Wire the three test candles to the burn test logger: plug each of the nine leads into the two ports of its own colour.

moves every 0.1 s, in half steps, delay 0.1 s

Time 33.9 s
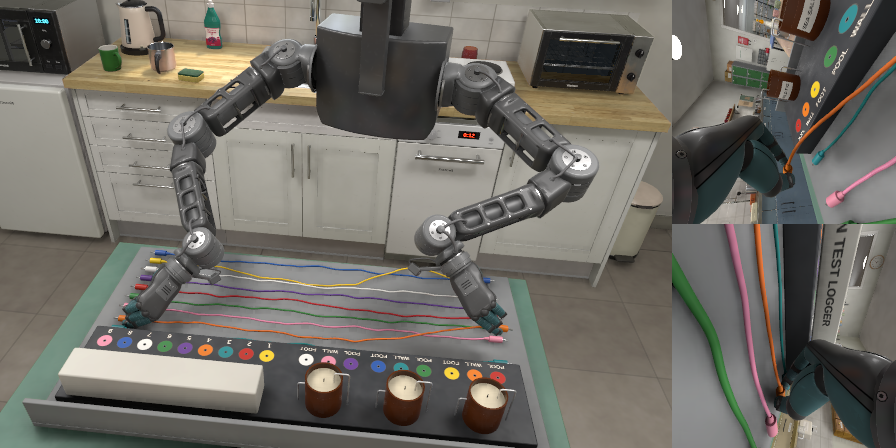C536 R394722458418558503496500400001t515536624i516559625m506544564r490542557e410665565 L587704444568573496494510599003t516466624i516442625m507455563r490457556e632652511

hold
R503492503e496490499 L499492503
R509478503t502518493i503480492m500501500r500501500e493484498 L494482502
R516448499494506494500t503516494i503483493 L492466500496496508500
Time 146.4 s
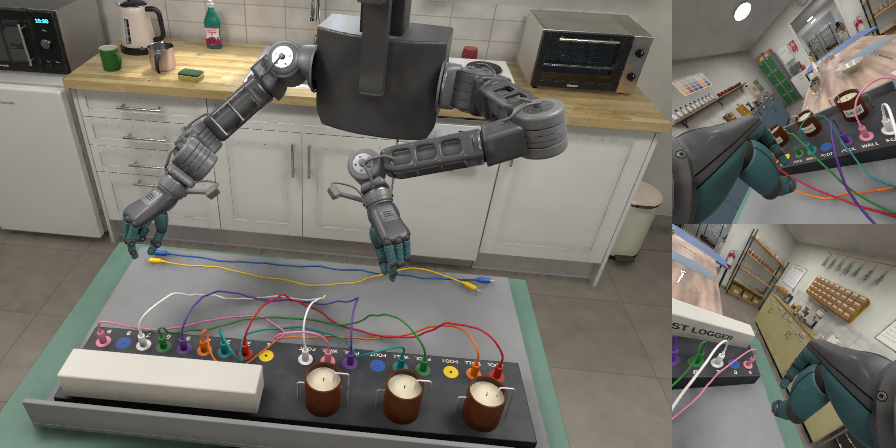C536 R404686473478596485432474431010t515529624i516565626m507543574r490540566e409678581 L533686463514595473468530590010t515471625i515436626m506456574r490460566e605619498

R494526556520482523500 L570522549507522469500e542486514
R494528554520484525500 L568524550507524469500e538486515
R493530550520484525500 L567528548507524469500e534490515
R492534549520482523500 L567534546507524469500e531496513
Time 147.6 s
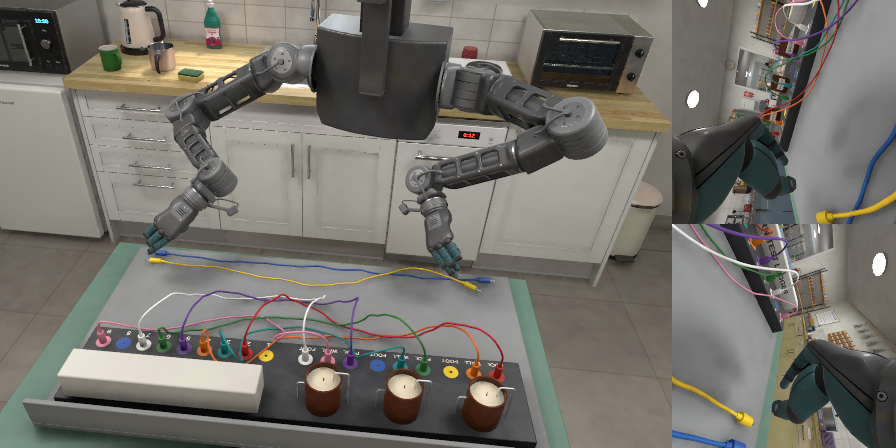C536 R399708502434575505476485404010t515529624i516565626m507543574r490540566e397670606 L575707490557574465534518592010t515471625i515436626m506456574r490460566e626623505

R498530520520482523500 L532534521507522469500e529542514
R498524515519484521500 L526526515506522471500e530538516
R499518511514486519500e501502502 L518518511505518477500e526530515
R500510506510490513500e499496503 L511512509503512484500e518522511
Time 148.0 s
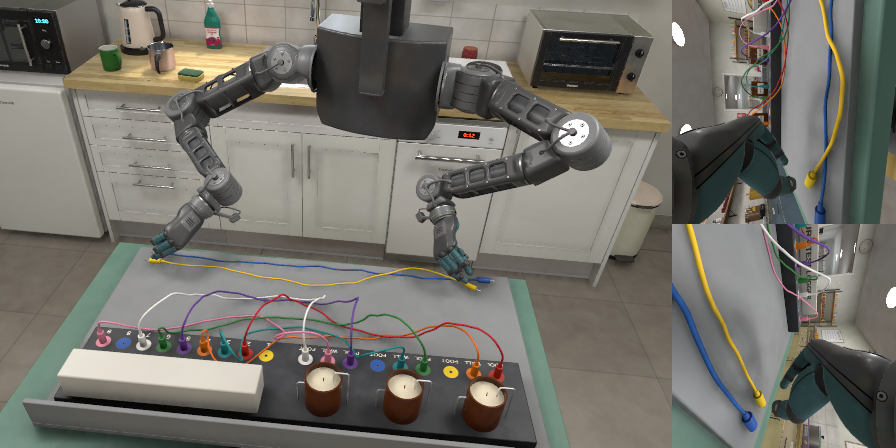C536 R398714506422563506490496401010t515529624i516565626m507543574r490540566e397669609 L582714495566562457551505586010t515471625i515436626m506456574r490460566e632632507

R499506504 L506506505501506491500e513514508
L503504501e511514509
L502502499e506508506
Le503504503
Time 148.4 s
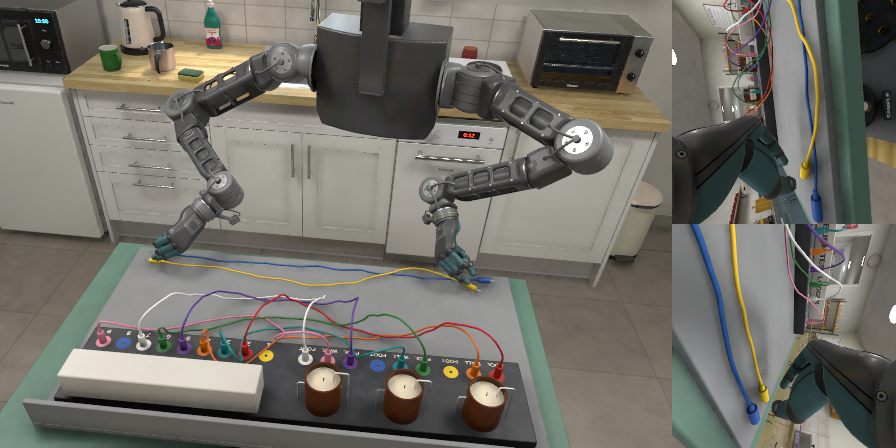C536 R397716507418558505494500400010t515529624i516565626m507543574r490540566e396668609 L584715496568557454557500582010t515471625i515436626m506456574r490460566e635635510

hold
hold
R499510498 L497508503500490500500e493524498
R499522496501502502500 L495518504500482500500e488542495
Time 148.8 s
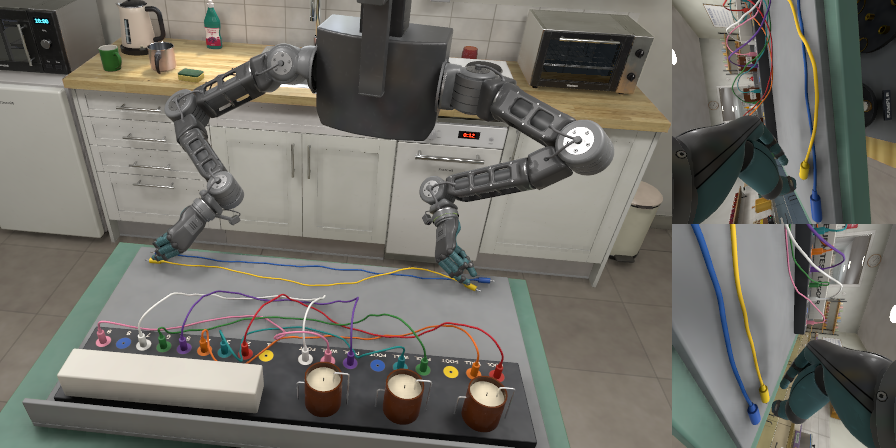C536 R397716507418558505494500400010t515529624i516565626m507543574r490540566e396669609 L584716496567558454556500583010t515471625i515436626m506456574r490460566e636636510

R497532499 L495526504500484500500e492552502
R500532500i500499500 L498528501t500497500i500502500e500544508
R501526502t500505499i500495499 L502526499t501493498i501506498m500500499r500500499e505532511
R500518500t500502500i500497500 L500518500t500498500i500502500m500500501r500499500e502518506
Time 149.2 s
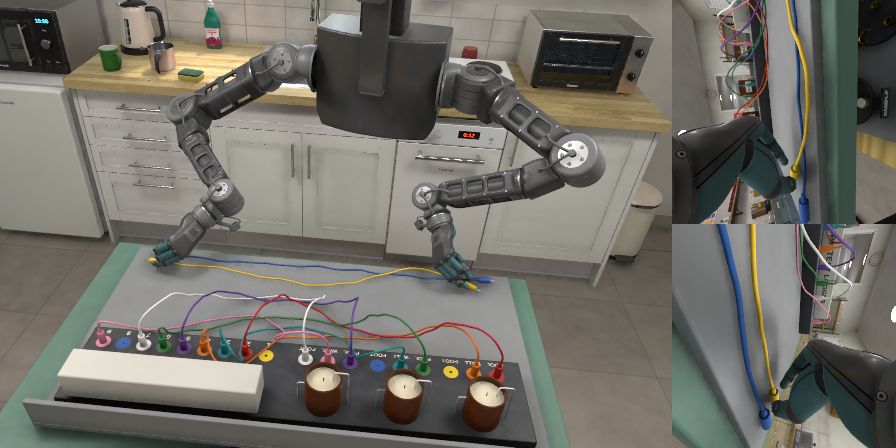C536 R397721507418557506493501400010t515530624i516565626m507543574r490540566e398671608 L584720496572557460548500588009t515471625i515436626m506456574r490460566e634644510

Rt500506499i500494499 L500508500m500500501r500500501e506508505
Rt501511497i502490497m500500497r500500497 Lr500500501
Rt502515495i503486495
Ri502486495m500500497r500500497 Lt500495500i500506500
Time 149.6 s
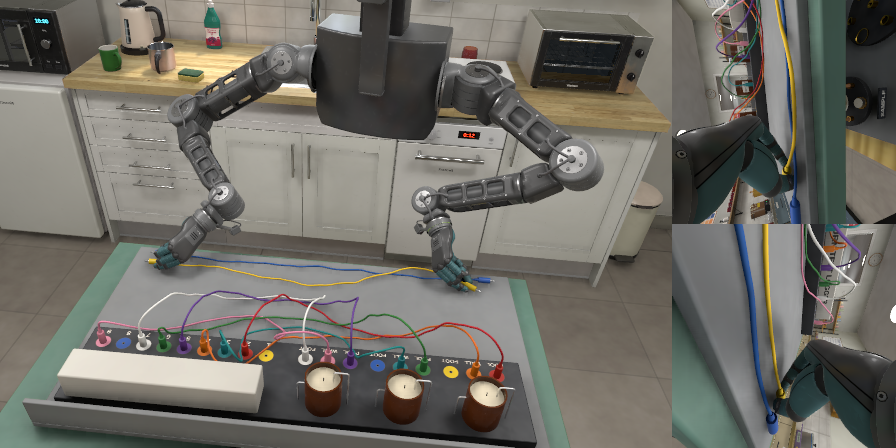C536 R397723507418557505493500400002t515534623i516560625m507543573r490540565e398672608 L584722496572557460549500587006t515468624i516438626m506456574r490460567e635647511

Rt501512496i502485494m500500497r500500497 Lt500494500
Rm500500497 Lt500494500i501507500
Rm500500497r500500497 Lt501495498i501506498r500500499
Rm500500497r500501497 Lt501489496i502512495m500500497r500500497
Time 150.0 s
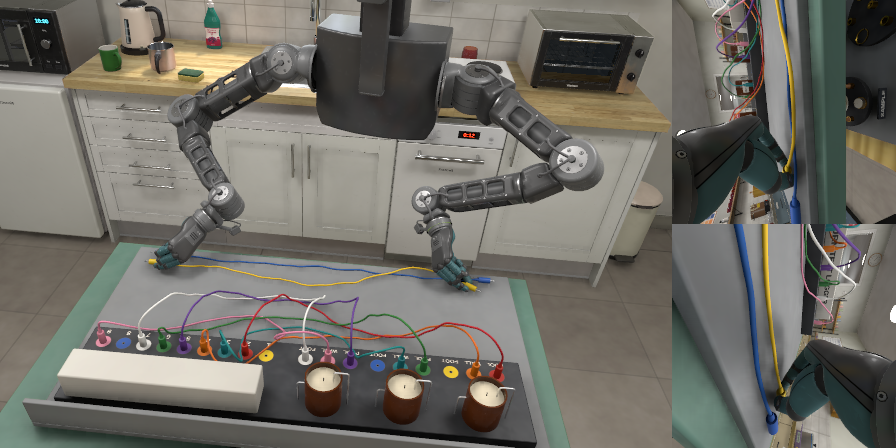C536 R397723507418557505493500400000t515536623i516560625m507544569r490540561e398672608 L584722496571557460549500587003t515466625i515441627m506456575r490460567e635647511

Lt502484494i503516493
Ri502486495m500500497r500501498 Lt501490497i502510496m500500497r500500497
Lt501492498i501508498m500500497r500500497
Rm500500497r500501498 Lm500500497r500500497
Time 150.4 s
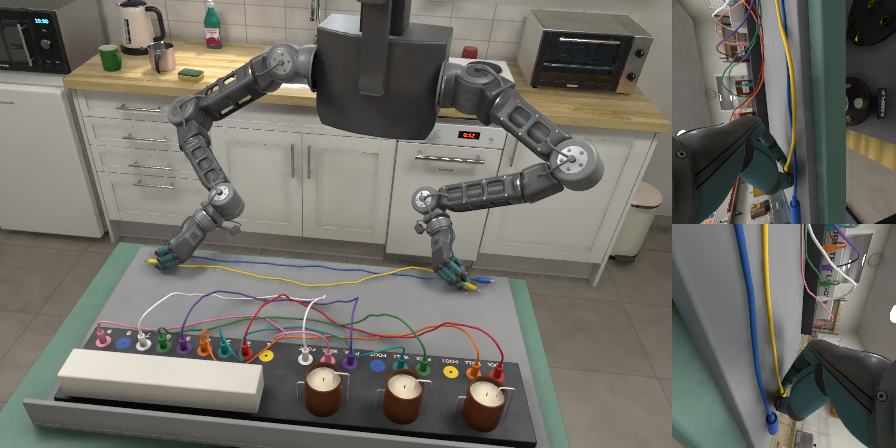C536 R397723507418557505493500400001t515536623i516559625m507544566r490541558e398672608 L584722496571557460549500587001t515465624i516442626m506456572r490460564e635647511

Lm500500497r500500497
Ri503485495m500501499 Lm500500497r500500497
R501502504t502515495i503482493r499501499 L500500500t501490497i502510497m500500497
R510492497t502517494i504480492 L499488496i502511496m500500497r500499497e511500507
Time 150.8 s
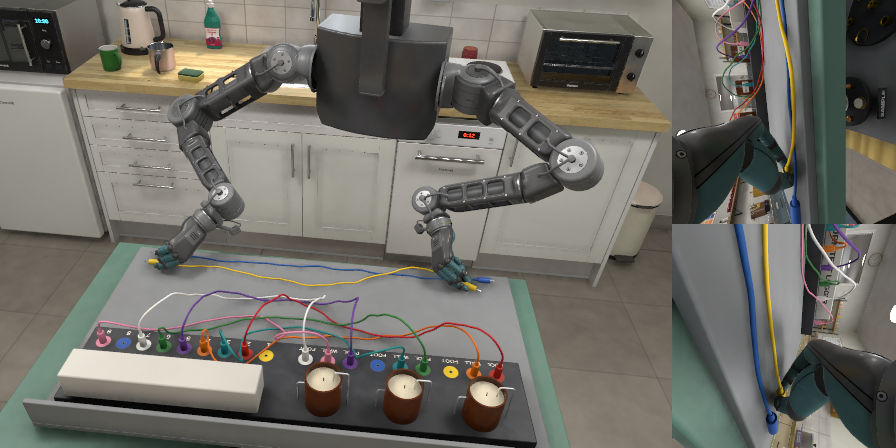C536 R397723507418557505493500400001t515536623i516560625m507544563r490542556e398672608 L584722496571557460549500587002t515466625i516442626m506456568r490460560e635647511

R519474488499500498500t502518494 L495472491t501489496m500500497e522502516
R533442471494504494500t502515495i503483494m499501499 L492448482500494506500m500500497e536500527
R542418460490510487500t502509497i499490496 L489428470497488516500r500499499e533488525
R550408451486516481500t503507498i498492497 L489416464495482525500e534472521
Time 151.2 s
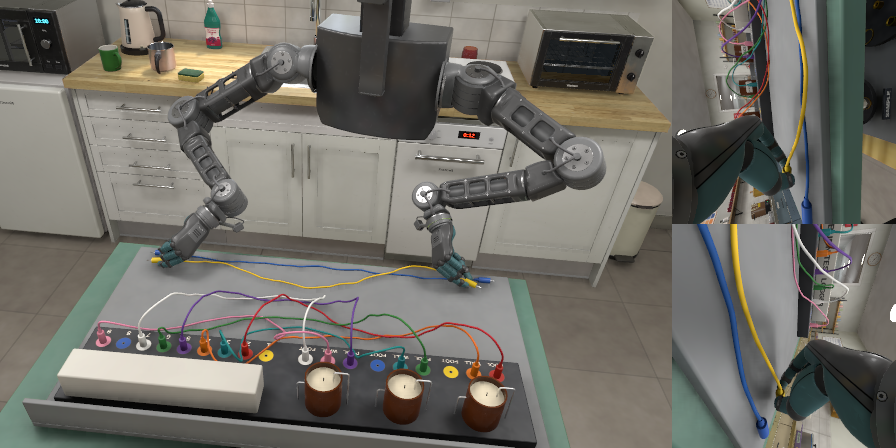C536 R401718504419558505493499400001t514536623i519558625m507545563r489543555e399673606 L583717495571558461548501588002t515466624i516442626m506456565r490459557e639647514

R554412445482518476500i499492497 L489414459492478530500e525464513
R558422438480520475500i501493498 L488418455493476531500t501489497m500499499r500499499e519464509
R561432433478520476500 L484422448493478531500e509464503
R566442429478520476500 L482430441493478531500e501466497
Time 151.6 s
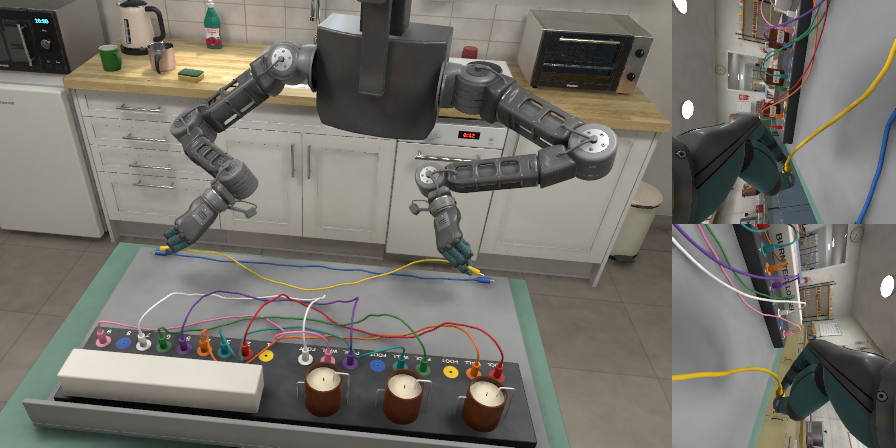C536 R412700494430571507480489403002t515535624i516559625m506545562r489543555e404678592 L580701487564570468533512594002t515466624i516442626m507456563r490458556e644641518

R565450427478520476500 L481440433491476532500
R565460425480520475500i501491497 L480450429491476532500
R565464425480520475500 L477456426492478534500
R567468425478518476500 L478462423494478533500
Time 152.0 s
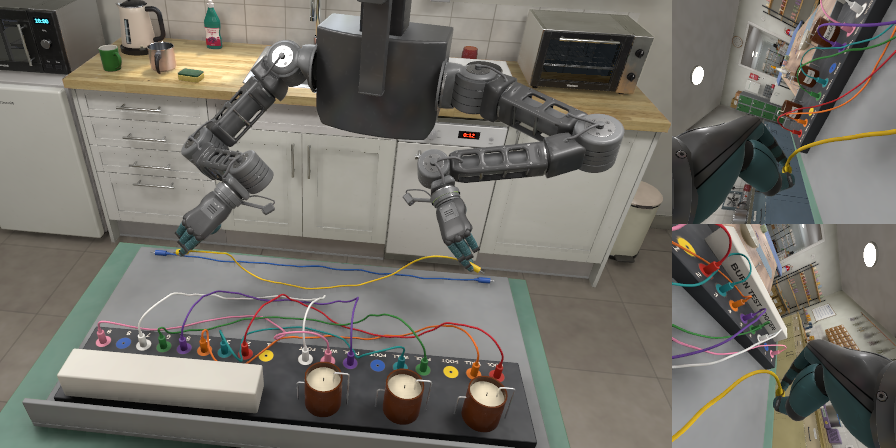C536 R426690479444583504464480409002t516535624i516559625m506545562r489543555e416682574 L575688474551582474513523597002t515466624i516442626m507455563r490457555e644636517

R567470425478518476500t501510497i501490497 L477468421493478531500t502488496i502511496
R565474425478520476500t502512496i502488496e566488431 L477474421493476531500t501489497i501510497
R565478427479520473500t501515495i502486495e566484435 L477478421491476532500t501488496i501511496e477494480
R563480428480518475500t502517494i503484494m500500501 L479480421491478532500t502486496i502514495e478494482
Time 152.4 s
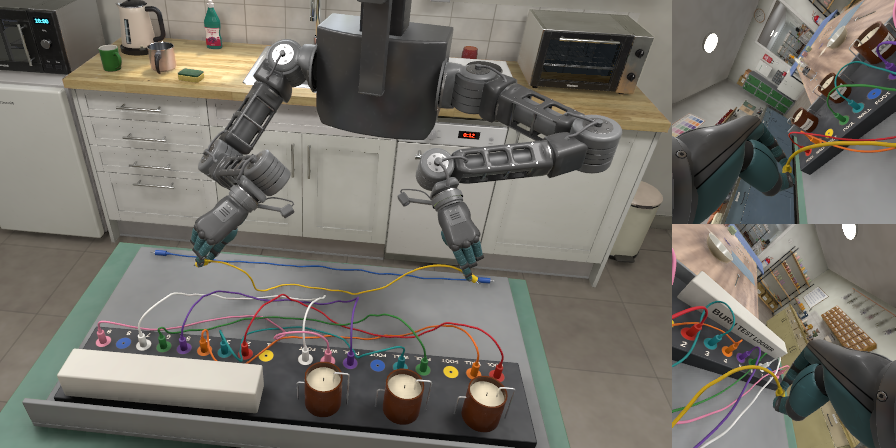C536 R440684463460592498447475419002t516535624i516559625m506545562r489543555e431681558 L570682458536591477492527596002t515466624i516442626m507455563r490457555e640635513

R565482427478518476500t502519493i503482493 L480484422491478532500t502484495i503516494e473502481
R563484428478520476500t503520492i504480491 L482488422492478534500t502481494i503518493e476504482
R563486428477520474500 L480492422494476533500t502479492i503520491e469516480
R564492430477518474500t502520492 L480494422493476531500t503478491i504523490e466516479
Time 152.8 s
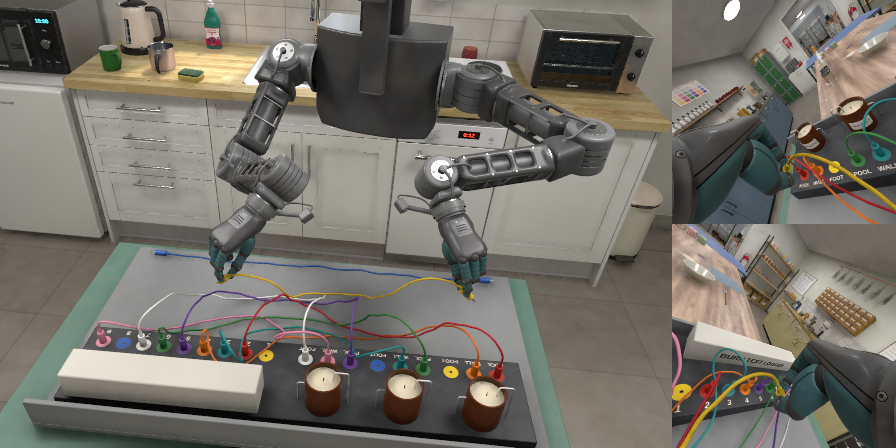C536 R454680448476596488432475431001t516536624i517558625m506545563r489543555e445677547 L565679442518596477469528591002t515465624i516442626m507455563r490457555e635635509

R564490430478518476500e556458464 L481502424491476532500
R563506432480518475500t505520493e541454462 L484520429491478532500i504522490
R562510437477520474500e529446466 L488534441491478532500
R544538453477520474500t509519493i498480491e514468483 L495556464491478532500
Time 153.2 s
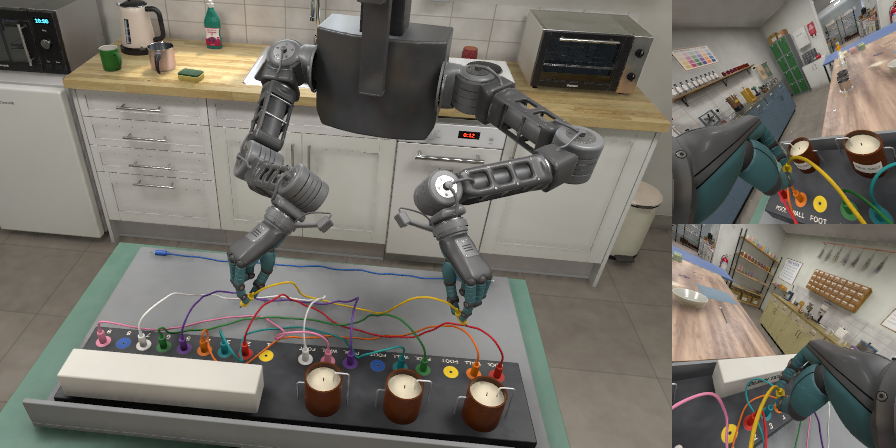C536 R468679433492597476420479444000t512537623i522557625m506545563r489543555e457669538 L561679426500597474449522583001t515464624i518442626m507455563r490457555e628638505

R527560471477520474500e499494498 L505570488491476532500
R506574494480518475500e476518512 L513570507493476531500
R494570508480518475500t509516494i497483492e467536523 L514560510493478531500t506486495i498516493
R486558515480518475500t510514495i497484493e470548530 L513546508491478532500t507492498i497511496
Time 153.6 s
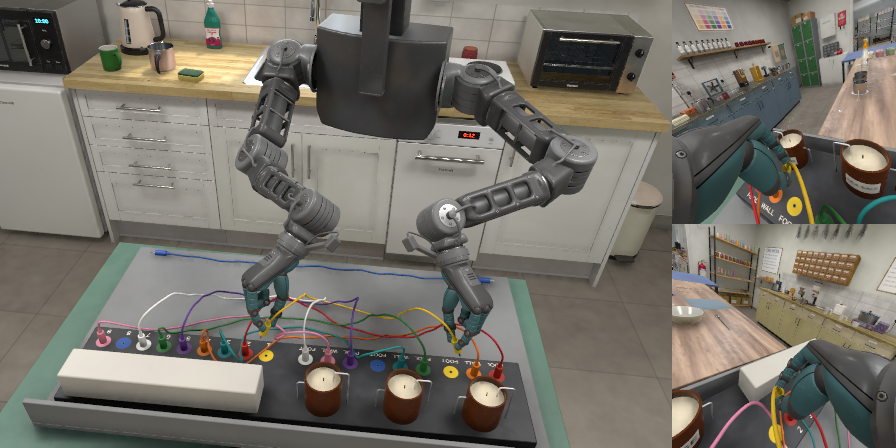C536 R475690426505593462410488459000t513537623i522557625m506545563r489543555e457666537 L560692422483593468432513572000t512463623i520442626m507455563r490457555e627645506

R488546516480518475500t507507498i496492497m500500499e479548532 L511538509493478531500
R492532515483516480500t500509497 L509528510495482525500t502490497
R493520511487510485500 L506518506497488516500
R497512505 L503510503499494509500
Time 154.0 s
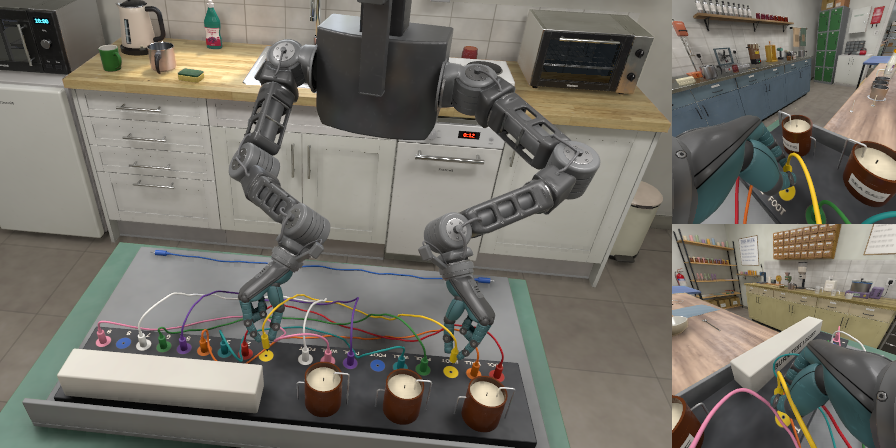C536 R473699429514585449404498471002t519535624i516558625m506545562r489543555e452675543 L562699423469587460421500561002t517466624i516442626m507455563r490457555e631649509

R499508503499502498500
hold
hold
hold
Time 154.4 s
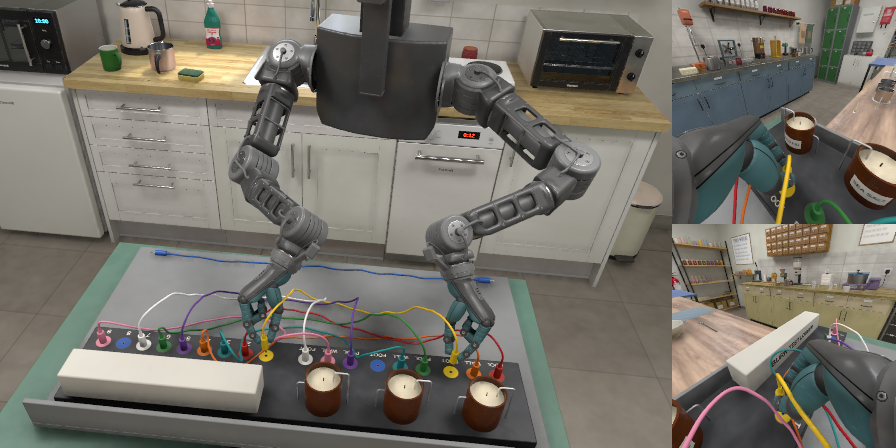C536 R473701429515583447404501474002t516535624i516559625m506545562r489543555e452677544 L562701424467585459419497558002t516465624i516442626m507455563r490457555e632650510

hold
R501508504502500506500 L500510500499500496500
R502516508502500512500 L498518501498500492500
R502522506 L498522501
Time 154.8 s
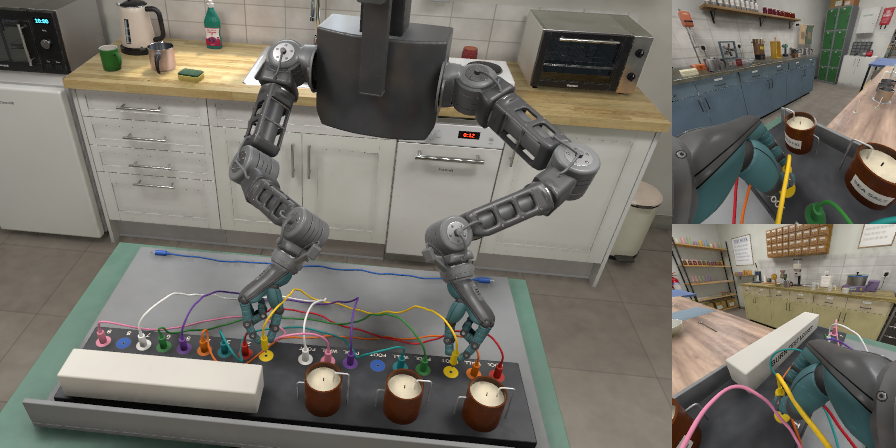C536 R473702430513584447404499474002t516535624i516559625m506545562r489543555e452677544 L562702424469585458419499558002t516465624i516442626m507455563r490457555e632650510

R501520502 L498518501
R500516500 L502516499
R500512500 L502512499
R500508500 L502508499t500487496i502513495
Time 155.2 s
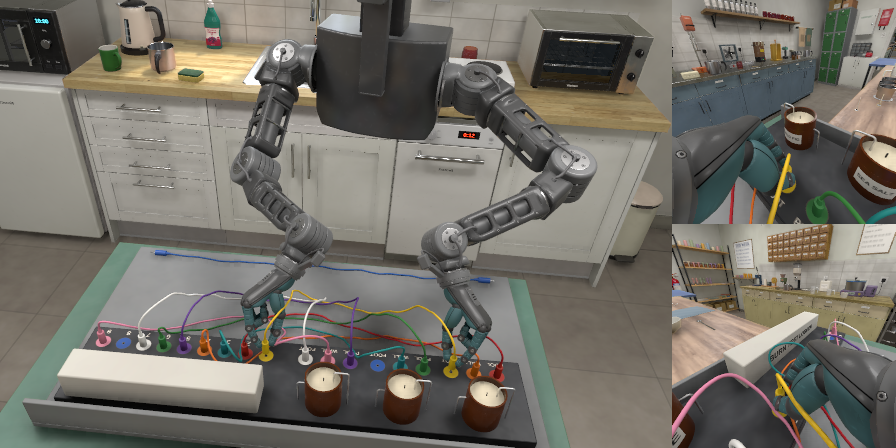C536 R473705430511584447404496474002t516535624i516559625m506545562r489543555e453678545 L562705424470586458419501558002t516465624i516442626m507455562r490457555e631652510

Rt500511496i502489496m500500501 Lt501485495i503516494
R500504500502500499500t500514495i502487495 Lt501482494i503518493
Rt501516494i503484494 Lt501480493i503520492
Rt501518494i503482494 Lt502478492i504522491
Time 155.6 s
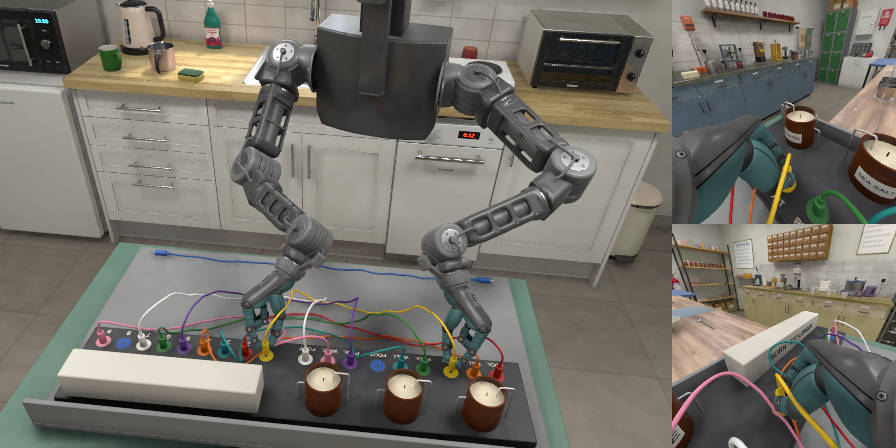C536 R473706430511585448404496474001t516535624i516558625m506545562r489543555e453678545 L562706424470586458419501558002t516465624i516442625m507455562r490457555e630652510

Rt502520492i504481492 Lt502477491i505523490
Rt502523491i504478490 L500504500t502475490i505525489
R497508503495500497500t502525490i503476489 L499508504498500501500t502474489i505526488
R495512506492500496500 L500512506494500502500
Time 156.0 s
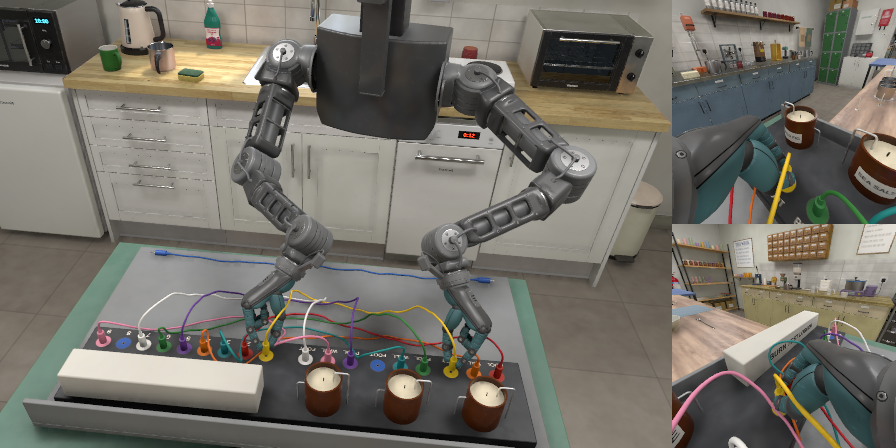C536 R473706430511585448404496474001t516536624i517558625m506545563r489543555e453678545 L562706424470586458419501558001t516465624i516442626m507455562r490457555e630652510

R496518508494500495500i504476489 L500518508494500502500i505527487
R497520505497500499500 L500520508496500501500
R497524505496500499500 L500522508498500501500
R499526509496500499500 L501522510496500501500
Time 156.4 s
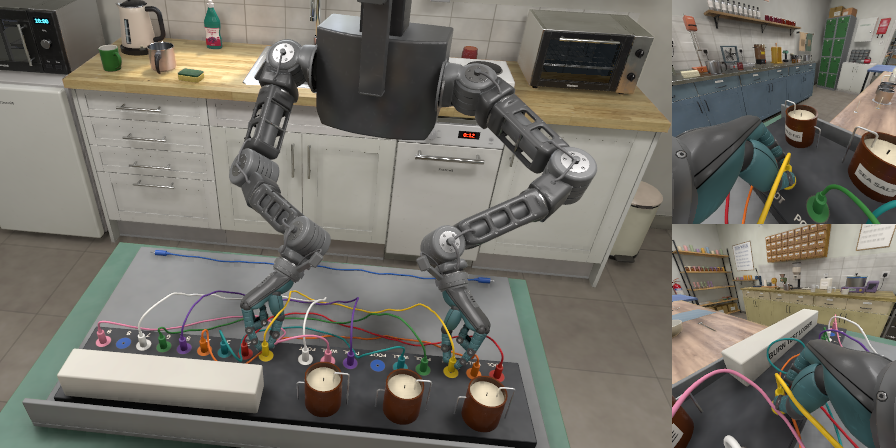C536 R473707430512582444404496474001t516536624i516558625m506545563r489543555e452680547 L562707424470583454419503558001t516464624i517442626m506455562r490457555e631653510

R497530511496500501500 L502526512496500501500
R497532511498500501500 L502528514
R499530509 L502528512
hold
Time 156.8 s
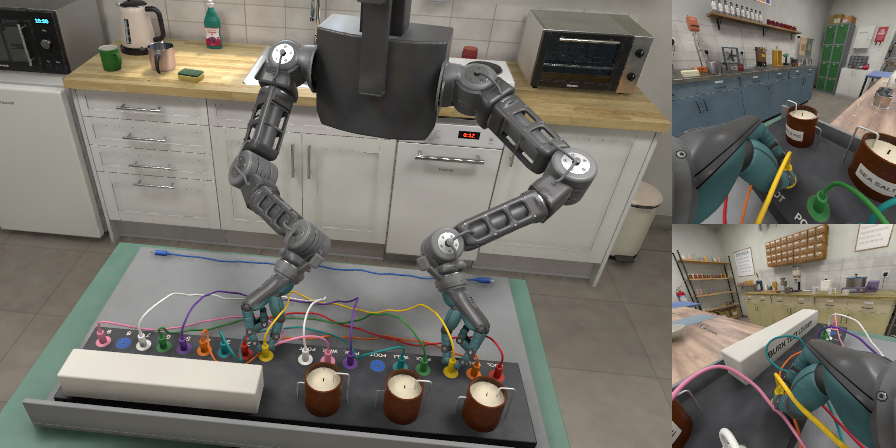C536 R473709431512579440404495474001t517536624i516558625m506545563r489543555e451682549 L562708425469581451419504558001t517464624i517442626m506455562r490457555e632654511

hold
L501526510509500501500
L500528508516500503500
hold
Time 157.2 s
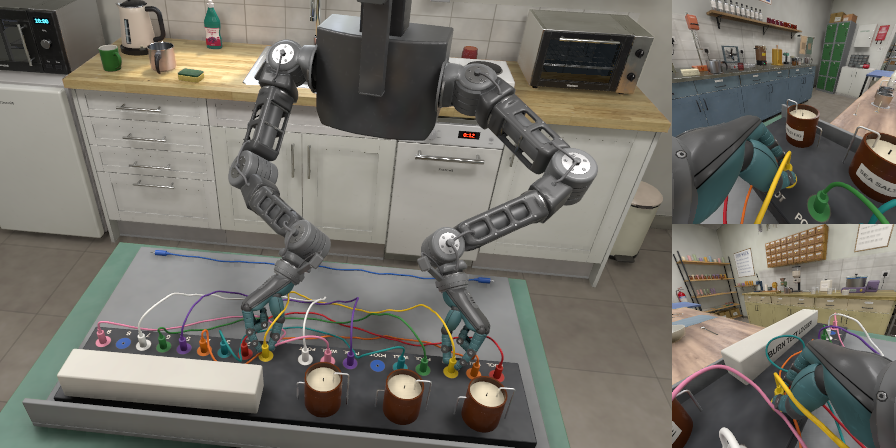C536 R473709431512579440404495474001t517536624i516558625m506545563r489543555e451683549 L562708425468582452418502558001t517464624i517442626m506455562r490457555e632654511

L499526511509502501500
hold
hold
R497526509
R497530511
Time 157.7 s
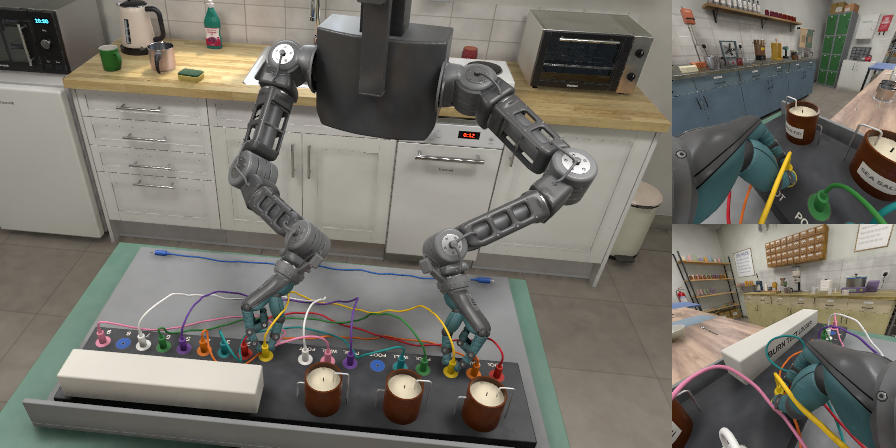C536 R473709431512579440404495474001t517536624i516558625m506545563r489543555e451683549 L562709425468583455419500558001t517464624i517442626m506455562r490457555e632654511

hold
L501520510
R499512503502500499500 L499512504502500499500
R501494496 L498504501
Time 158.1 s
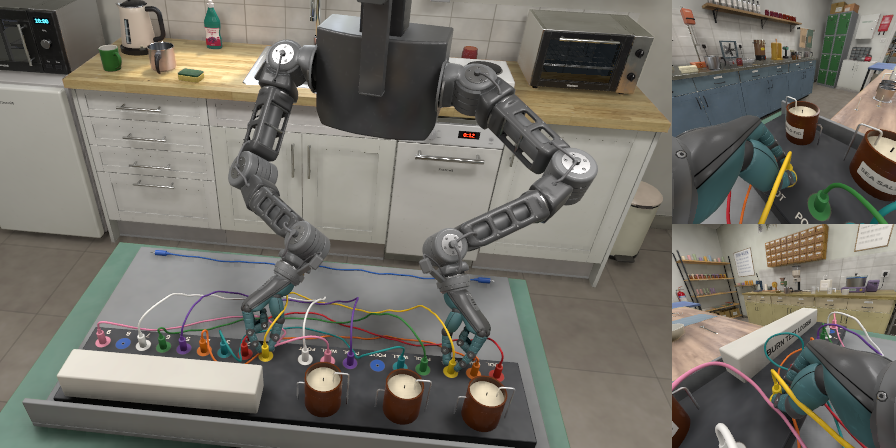C536 R472710432512579440404495474000t518538624i516556624m506545563r489543555e450683550 L562709425468583455419500558001t517464624i517442626m506455562r490457555e632654511

R505480488497500499500 L497498497500500500500
R505482488r500500501 L499498496i504527487
Rt503511495i502489495m500500502r501499503 L497498497t501481493i503520492m500501503r500501502
R507490489t502498500i500501500m500499507r501497506 Lt500495498i500506497m500502507r500501505
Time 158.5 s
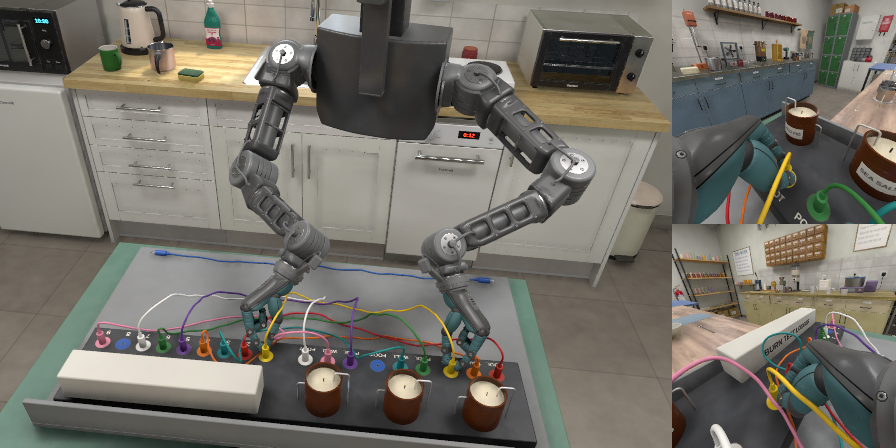C536 R472710432512580441403495474000t514543622i517552623m506545563r489543555e451683549 L562708424468583455418501558001t516464624i517442626m507455562r490457555e631654511

Rt501489502i498510502m500499507r500499507e498490494 Lt499504500i499496499m500503509r500502509
R506492492t501488502i498511502r500498507 Lt499506500i496495499m500501508r500502508
R502494493498498501500t501488503i498510502m500500504r500499505 Lt500507501i498496500m499499508r500501505
Rt501494501i499507501m500500504 Lt500504501i497497500m499497507r500500502
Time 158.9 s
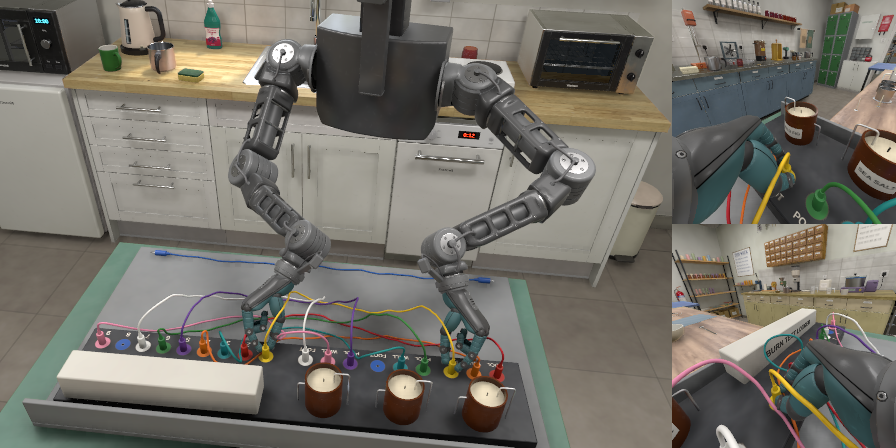C536 R473709431512579440404495474002t514535623i516560625m506544570r490541563e451681548 L562708424468583455418500558004t515467624i517438625m507458571r490459564e631654511

Rt500498501i499506501m500500505 Lt500501501r500500501
Rt500501500m500500505 Li498500500m500497503
R501500497i500502500m500499504 Lt500499500
R502496499i500500499 L502498499t500497499i500501499m500499500
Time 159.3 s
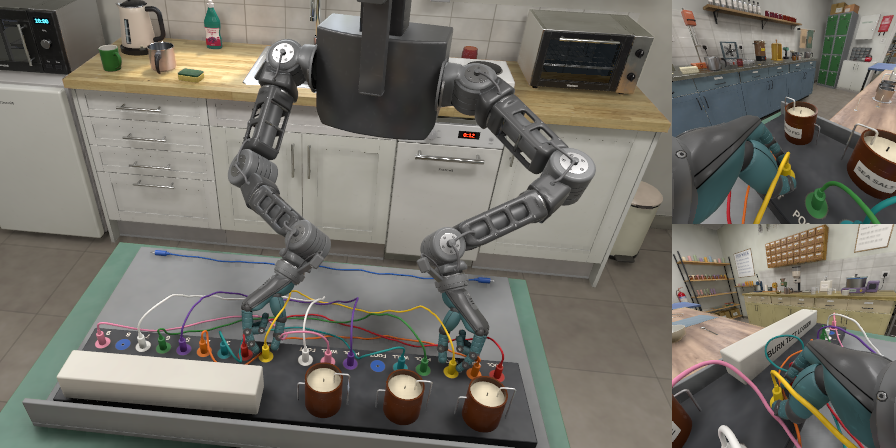C536 R473709431512579440404494474011t515529625i515566626m506544575r490540566e451681548 L562708425468583455418500558010t515470625i515435625m506457576r490460566e631654511

R500476506i500499500m499499501 L505478503t500499500i500502500m500500499
R497450511t500499500i500501500 L509452508t500502500i500500499e516478503
R495422518506496506500i500501500 L512420511504504492500i500499500m500500499e520462502
R498404521513490515500m500500499 L511406515509510482500t500502500i500499500m500500499e516454499
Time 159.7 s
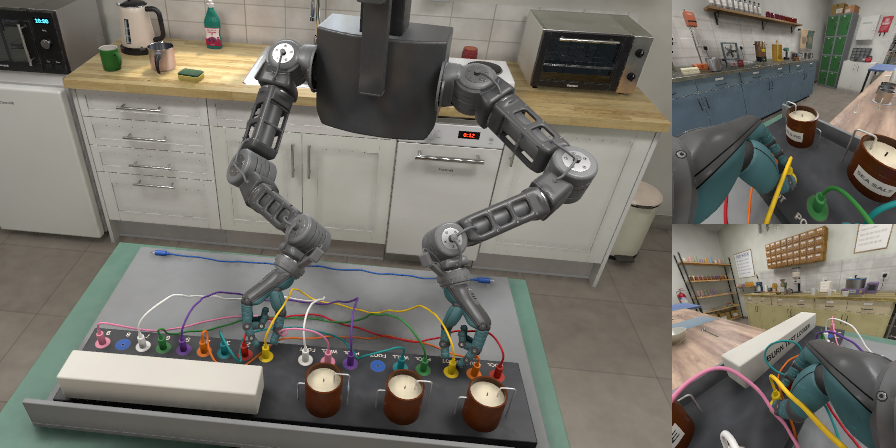C536 R473704432512579440404494474009t515530624i515566626m506543578r490540566e449681548 L563704425468583455418500558008t515469625i515436625m506456576r490460566e632652511

R496400522519486521500i500499500m500500498 L511402515513514475500
R498412520522484523500 L509414516514516472500
R498438515518486517500i500499500m500500498 L505438511512514477500
R499462509512492513500 L502462508508508485500
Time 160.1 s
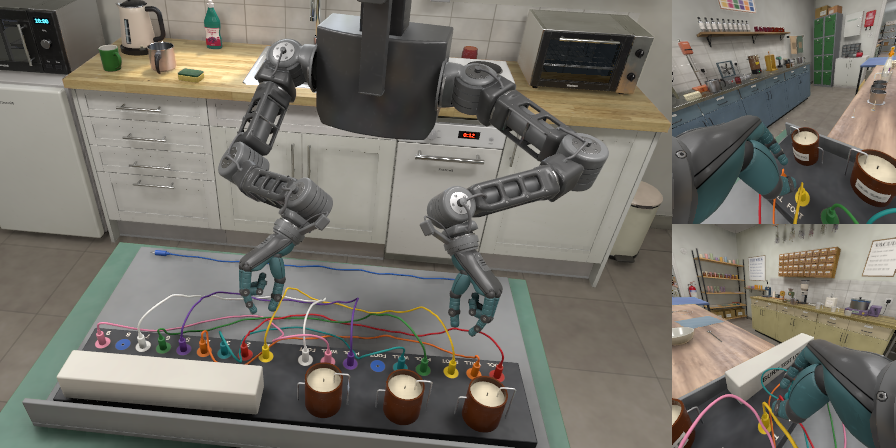C536 R472685437506586450408486464010t515529625i515565625m506543576r490540566e445674545 L565685429478590463424508565011t515471625i515436625m506456575r490460566e635644510

R499486504506496506500 L501484504504504492500
Rm500500499
R500500500
hold
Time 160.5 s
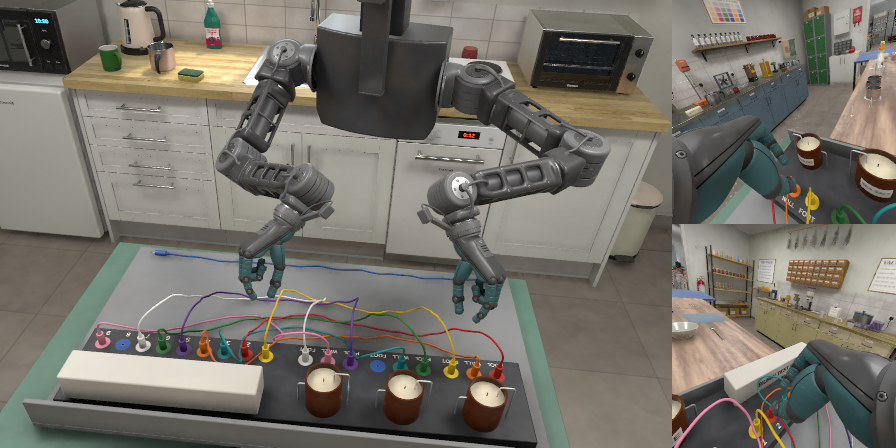C536 R472680438503589455410483459010t515529625i515565625m506543575r490540566e445672543 L566680430483593467428511568011t515471625i515436625m506456575r490460566e634642510

hold
hold
R488502514 L504502513
R472504530501500502500e464510520 L511502528501500497500
R451506551506496506500 L518504551504504492500
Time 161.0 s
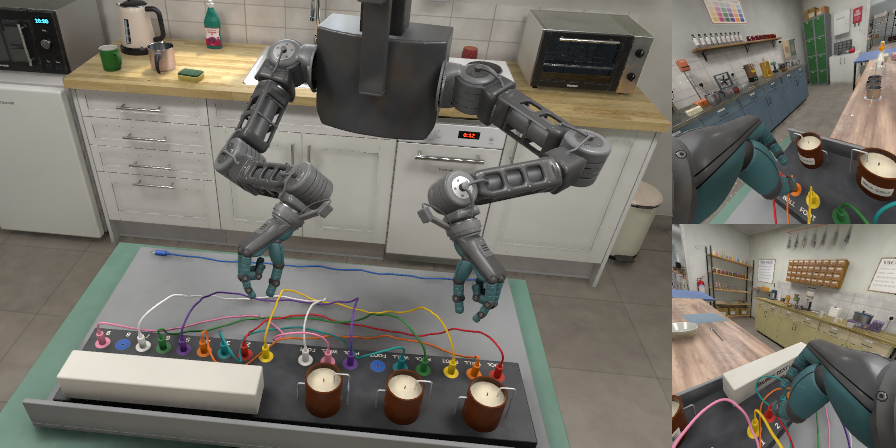C536 R470680440503589455410483459010t515529625i515564625m506544575r490540566e444672544 L566680431483593467428511568010t515471625i515436625m506456575r490460566e635642510

R437506568512490513500 L523506566508508485500e532490523
R428506577519486519500 L528506575512512477500e532484523
R426508578522482524500 L526506578514516471500
R428506577525482528500 L524506578515518468500
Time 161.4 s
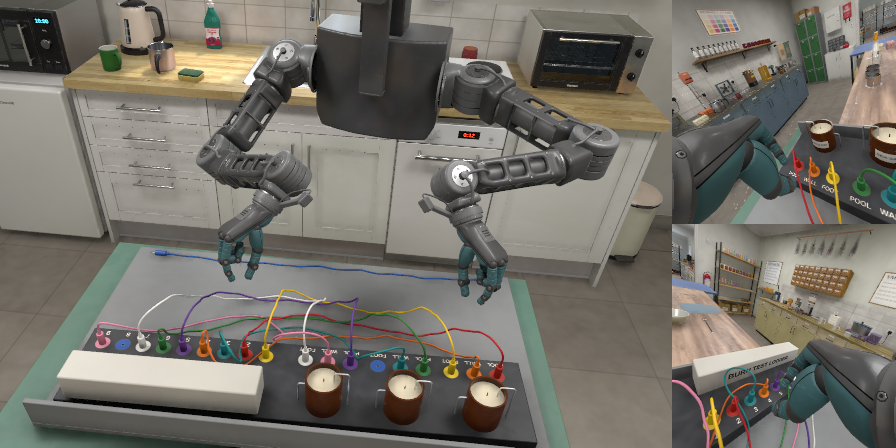C536 R457682454497593463416478451010t515529625i515564625m506544575r490540566e431675552 L572682445492596473434515573011t515471625i515436625m506456575r490460566e641640514

R428504577525480528500e426482557 L524506576515518468500
R430508576525480528500e427478561 L526508576516516470500
R428508577525480528500e430476566 L526510576515516468500
R430512576525482528500e437478568 L526512578517518467500
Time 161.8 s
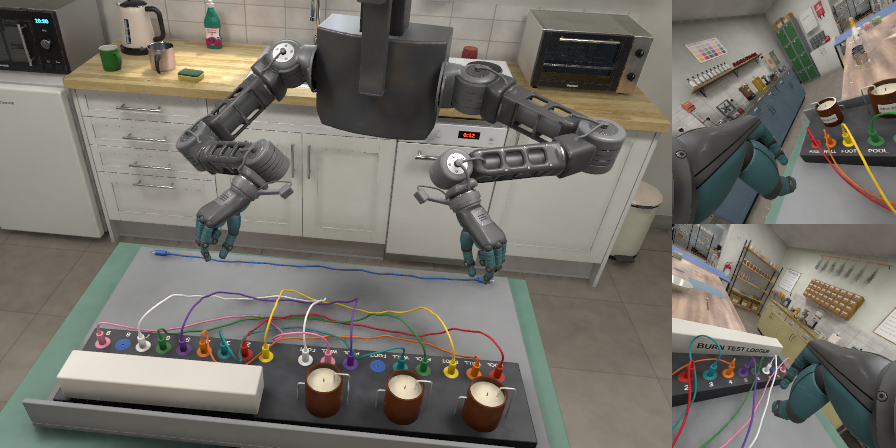C536 R441683470482596478429472436010t515529625i515564625m506544575r490540566e415672564 L578683461511598483448521583011t515471625i515436625m506456575r490460566e645638518

R430514576525482528500e439474572 L526514576517518467500
R430518576525482528500 L525522574517516467500
R430520576525480528500 L523526574515516468500
R433526573525482528500 L521532569514516471500e504500505
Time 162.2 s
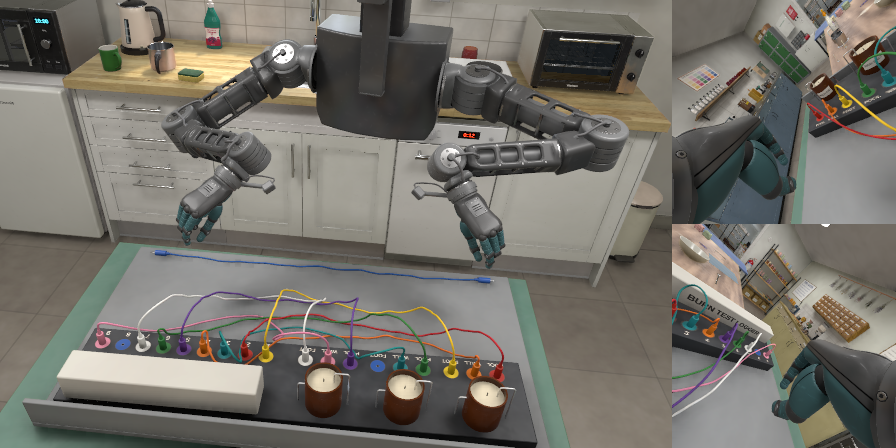C536 R426686486465593491444471422010t515529625i515564625m506544575r490540566e402667579 L584687477532594491463521591011t515471625i515436625m506456575r490460566e648638521

R435532568523482526500 L520538565514516471500e496474493
R439540565523482526500 L518548557514516471500e483460478
R439550565525482526500 L515556554516516470500e470458463
R446564561525482528500 L515568548517516467500
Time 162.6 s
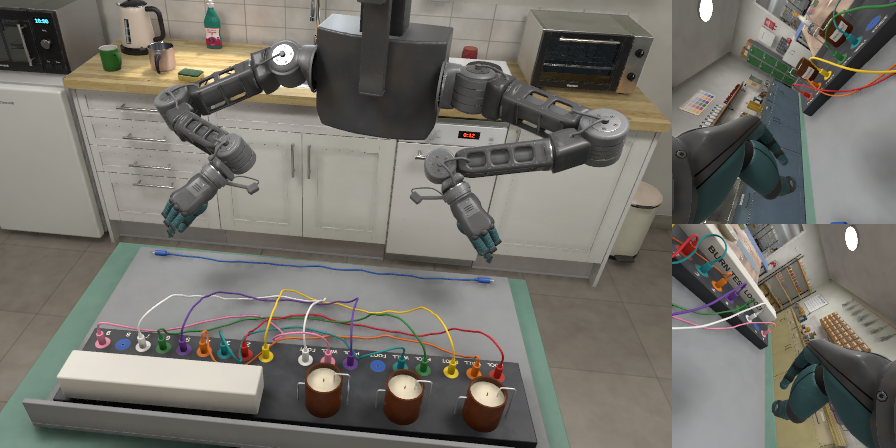C536 R412693500448586500460476411010t515529625i515564625m506544575r490540566e394660596 L588695490550586494479519596011t515471625i515436625m506456575r490460566e648635521

R452576553525482528500 L513570540515516468500
R463578541525480528500 L510570532515518468500e433484446
R470568532523480526500 L506558525515518468500e424484444
R476554524523480526500 L503546518515516468500e421488449
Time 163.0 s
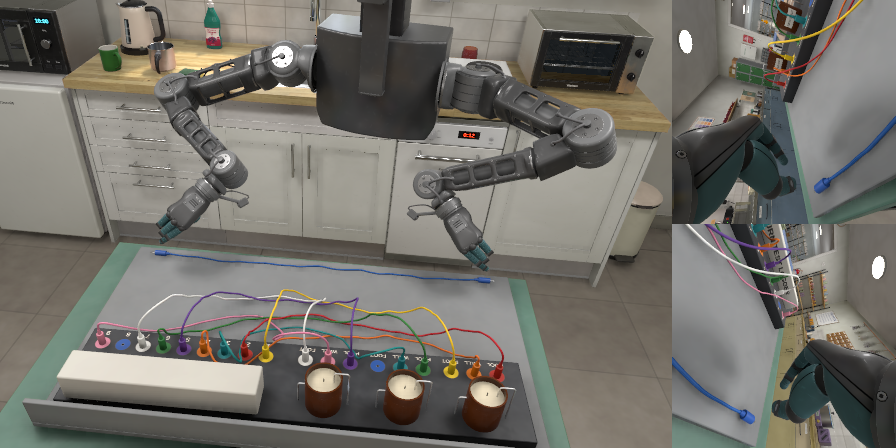C536 R402708511432573506477486404010t515529625i515564625m506544575r490540566e391656607 L592708498568573495495511599011t515471625i515436625m506456575r490460566e637631511

R483544520523482526500 L501538516516516470500e426496458
R488532514520486523500 L502526512513514475500e442496470
R494520508514490517500 L502518508509510482500e459502481
R495514506509494508500 L501512504505504490500e478504490
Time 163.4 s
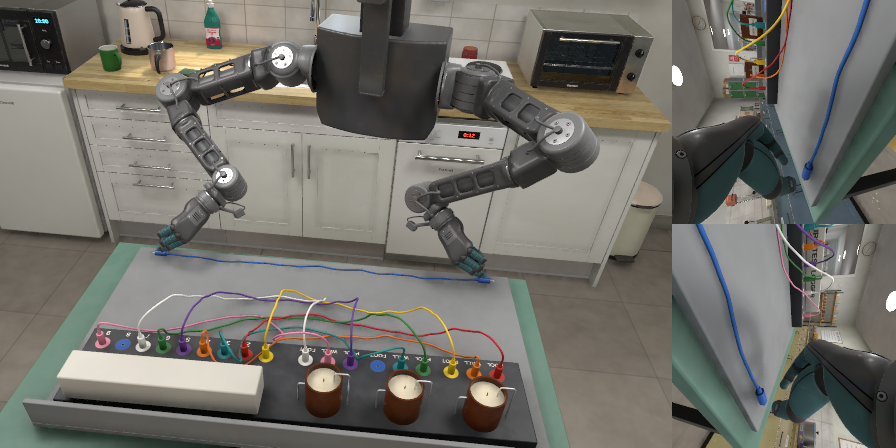C536 R399715514420559507490497401010t515529625i515564625m506544575r490540566e392657608 L593714501580559494507502600011t515471625i515436625m506456575r490460566e622629502

Le490498495
R499504503 L499502503
hold
hold
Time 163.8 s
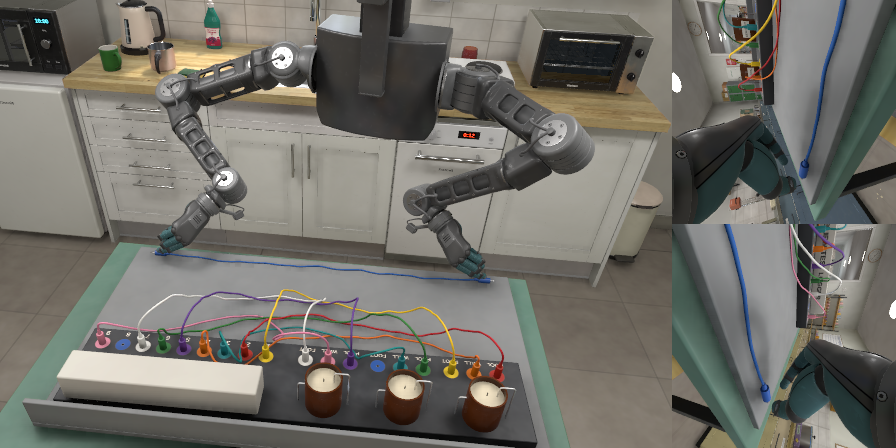C536 R398716515418558507492500400010t515529625i515564625m506544575r490540566e392658609 L593715502582557494508500600011t515471625i515436625m506456575r490460566e619629501

hold
R502508499500498500500 L502510499501500502500
R504518499 L504522499
R503526501500498500500 L504530499
R501530502t500501500i500499500 L502530499t500498500i500501500
